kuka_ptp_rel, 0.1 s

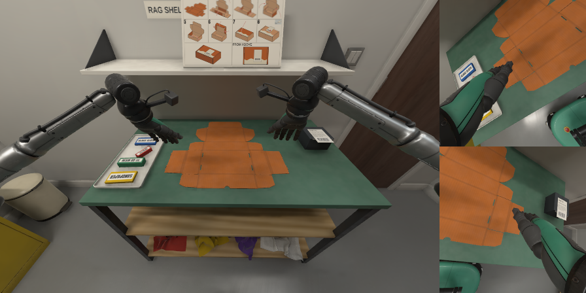R joints 80 47 -61 100 67 -101 65, 512 -196 1002, -35 13 -93, 87 -31 -38, 29, tips 55 104 75, 26 141 100, 4 153 102, -18 145 97, -39 121 88. L joints 72 49 -54 104 72 -97 45, 491 180 995, -39 -7 -92, -92 6 39, 29, tips 55 -104 74, 26 -141 100, 5 -154 102, -18 -145 98, -40 -123 85. Torso joints 256. Base. Head 0 33. Camera 138 0 1320, 77 0 -63, 0 -100 0

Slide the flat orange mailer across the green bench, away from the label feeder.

R: PTP_REL {A1 -0.06, A2 0.02, A3 -0.02, A4 0.02, A5 -0.02, A6 0.05, A7 0.00}
R: GRIP(28.3)
L: PTP_REL {A1 0.91, A2 -0.34, A3 -1.01, A4 -0.18, A5 -0.64, A6 -0.52, A7 0.63}
L: GRIP(28.6)
